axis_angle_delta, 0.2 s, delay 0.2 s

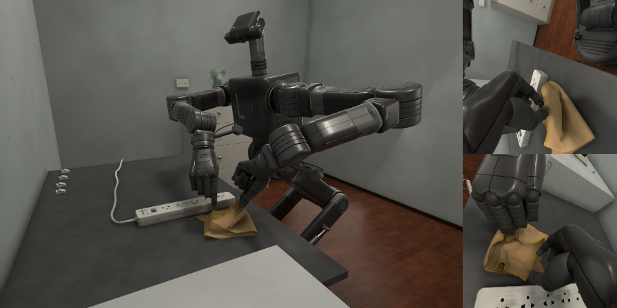R 401 325 804, -7 6 -100, 41 91 2, 17, tips 14 25 124, 16 69 126, 7 44 74, -10 41 63, -22 39 57. L 347 383 810, 46 -21 -86, 38 92 -2, 0, tips 15 -39 124, 17 -53 125, 7 -45 62, -11 -43 56, -22 -42 51. Camera 676 952 1118, -45 -85 -26, -89 46 0

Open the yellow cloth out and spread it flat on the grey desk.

right position: -0.9 0.2 -1.7; rotation: 0.58 -0.72 0.39 0.5; gripper: 1.6; thumb: 0.1 0.1 0.0; index: 0.0 -0.1 0.0; middle: 0.0 0.0 0.0; ring: 0.0 0.0 0.2; little: 0.1 0.0 0.1
left position: 0.0 0.0 0.0; thumb: 0.3 -2.7 -1.3; index: 0.5 2.7 -1.4; middle: 0.0 0.0 0.0; ring: 0.0 0.0 0.0; little: 0.1 0.0 0.0
